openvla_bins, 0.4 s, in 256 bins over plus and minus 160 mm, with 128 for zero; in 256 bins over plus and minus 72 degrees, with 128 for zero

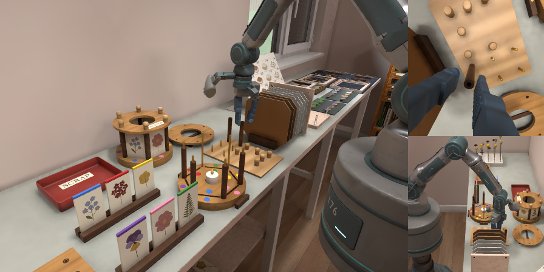R 135 -56 1017, -2 90 43, -99 5 -15, 27. Base. Camera 496, 2 -90 -43

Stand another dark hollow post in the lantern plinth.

129 141 134 128 128 128 78 128 128 128
